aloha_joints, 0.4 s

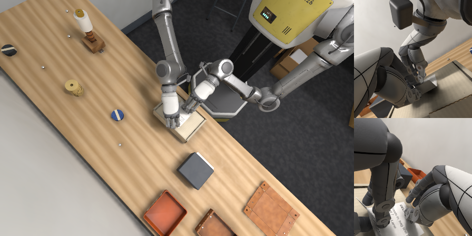R joints 64 44 -83 93 35 -14 55, 718 -10 90, 14 39 -91, 67 64 38, 10, tips 17 39 134, 25 64 136, 6 65 135, -11 66 132. L joints 28 6 -53 100 -40 -81 68, 635 -22 105, 57 5 -82, -81 -10 -58, 1, tips 17 -39 134, 25 -55 136, 6 -58 135, -11 -52 130. Torso joints 694. Base. Camera 923 57 825, -29 -10 -95, -69 71 14
[0.496, 0.107, -0.929, 1.750, -0.694, -1.408, 1.185, 0.01, 0.017, -0.039, 0.134, 0.025, -0.055, 0.136, 0.006, -0.058, 0.135, -0.011, -0.052, 0.130, 1.117, 0.775, -1.446, 1.622, 0.618, -0.245, 0.953, 0.10, 0.017, 0.039, 0.134, 0.025, 0.064, 0.136, 0.006, 0.065, 0.135, -0.011, 0.066, 0.132, 0.694, 0.000, 0.000, 0.000]

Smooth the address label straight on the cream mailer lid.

[0.595, 0.121, -0.922, 1.787, -0.428, -1.585, 1.127, 0.22, 0.015, -0.027, 0.133, 0.025, -0.067, 0.136, 0.006, -0.066, 0.135, -0.011, -0.067, 0.132, 1.110, 0.772, -1.448, 1.612, 0.616, -0.241, 0.949, 0.26, 0.014, 0.021, 0.137, 0.025, 0.064, 0.136, 0.006, 0.066, 0.135, -0.011, 0.066, 0.132, 0.694, 0.000, 0.000, 0.000]
